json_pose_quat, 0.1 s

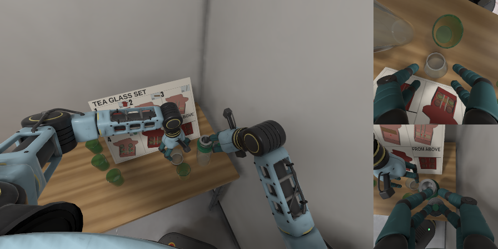R 477 -9 221, 39 41 -82, 66 -75 -6, 8, tips 18 -12 131, 19 12 131, -19 13 132, -19 -14 132. L 463 155 94, 0 0 -100, -83 56 0, 62, tips 19 39 131, 19 -39 131, -19 -39 131, -19 39 131. Base. Head 16 52. Camera 149 2 722, 58 18 -80, 28 -96 -2
{"right": {"position": [0.477, -0.009, 0.221], "rotation": [0.130, -0.897, -0.328, -0.267], "gripper": 0.008, "thumb": [0.018, -0.012, 0.131], "index": [0.019, 0.012, 0.131], "middle": [-0.019, 0.013, 0.132], "ring": [-0.019, -0.014, 0.132]}, "left": {"position": [0.463, 0.155, 0.094], "rotation": [0.000, 0.468, -0.884, 0.000], "gripper": 0.062, "thumb": [0.019, 0.039, 0.131], "index": [0.019, -0.039, 0.131], "middle": [-0.019, -0.039, 0.131], "ring": [-0.019, 0.039, 0.131]}, "base": [0.000, 0.000, 0.000], "head": [0.284, 0.907]}

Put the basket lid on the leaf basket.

{"right": {"position": [0.494, 0.031, 0.240], "rotation": [0.112, -0.893, -0.291, -0.326], "thumb": [0.018, -0.012, 0.132], "index": [0.019, 0.012, 0.132], "middle": [-0.019, 0.009, 0.130], "ring": [-0.019, -0.010, 0.131]}, "left": {"position": [0.463, 0.154, 0.094], "rotation": [0.000, 0.469, -0.883, 0.000], "gripper": 0.063, "index": [0.019, -0.040, 0.131], "ring": [-0.019, 0.040, 0.131]}}
